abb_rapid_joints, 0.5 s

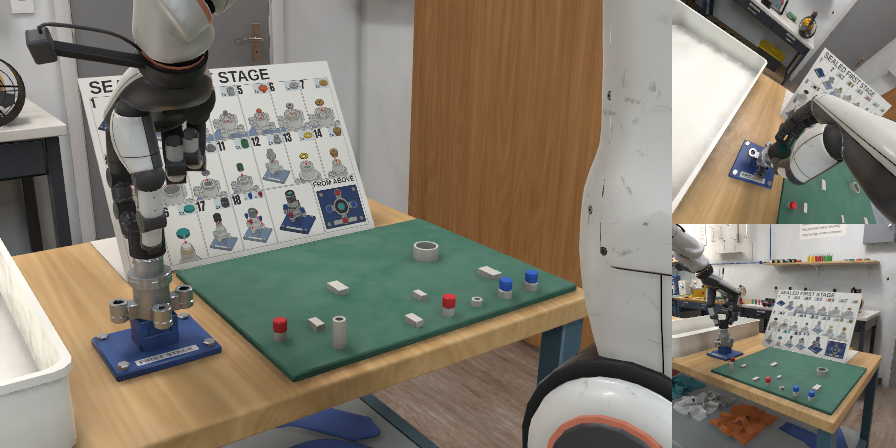R joints -8 -1 113 -31 39 25, 622 51 149, 1 1 -100, 98 -22 0, 32, tips 21 40 176, 34 92 178, 9 93 178, -14 61 79, -31 60 72. Torso joints 448. Base. Camera -97 340 406, 75 -57 -32, -61 -79 0
MoveAbsJ [-7.5,-0.7,113.5,-31.1,38.8,24.7], vmax, fine, tool0;
g_MoveTo 31.5;
Set_thumb [21.1,39.7,176.2];
Set_index [33.9,92.3,177.8];
Set_middle [8.7,92.7,177.9];
Set_ring [-14.0,60.8,79.2];
Set_little [-31.2,59.5,71.9];
Set_torso [447.8];
Set_base [0.0,0.0,0.0];

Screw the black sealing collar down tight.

MoveAbsJ [-17.3,8.1,103.2,-60.4,72.2,69.1], vmax, fine, tool0;
g_MoveTo 16.8;
Set_thumb [22.0,43.3,175.3];
Set_index [33.2,89.3,176.9];
Set_middle [8.8,89.5,177.0];
Set_ring [-14.3,60.9,79.1];
Set_little [-30.4,59.2,72.7];
Set_base [0.0,0.1,0.0];
